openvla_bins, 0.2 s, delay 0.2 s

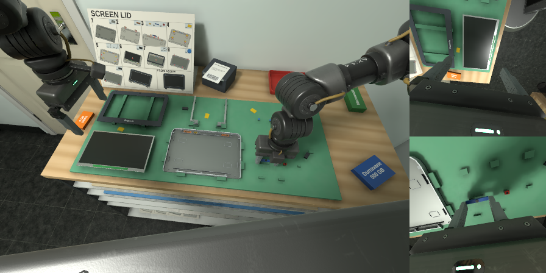R 207 81 637, 0 53 85, 99 9 -6, 49. L -301 -63 504, 0 54 84, -22 82 -52, 110. Base. Head -7 58. Camera 626, 0 -53 -85

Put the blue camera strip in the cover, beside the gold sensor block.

107 115 131 128 128 128 103 128 128 128 128 128 128 255 128 128 128 128 128
